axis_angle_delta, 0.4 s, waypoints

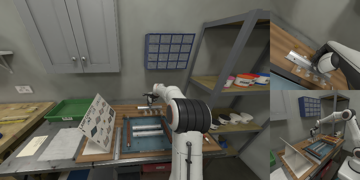R 760 -63 114, 2 1 -100, 100 -3 2, 0, tips 21 58 176, 33 75 178, 9 76 177, -14 60 80, -31 59 72. Base. Head -5 28. Camera 33 149 680, 88 -7 -46, -8 -100 0

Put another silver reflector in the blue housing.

position: -7.0 6.5 -0.6; rotation: 0.45 0.49 0.75 0.9; thumb: 0.3 2.2 -0.9; index: -0.3 -1.0 -0.4; middle: -0.1 -0.9 -0.4; ring: 0.0 0.0 0.0; little: 0.1 0.0 0.1
base: 0.0 0.0 0.0
